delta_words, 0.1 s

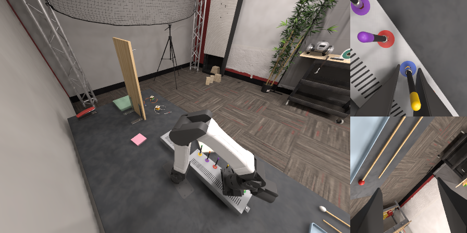R 600 479 -34, 59 67 45, -15 -46 87, 75. L 242 593 281, 2 95 33, 100 0 -8, 24. Camera 656, 0 64 77, 100 0 0

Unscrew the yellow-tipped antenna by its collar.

R right 0 tipaway 0 L left 2 down 1 away 1 tipnear 1 cw 20 close 1
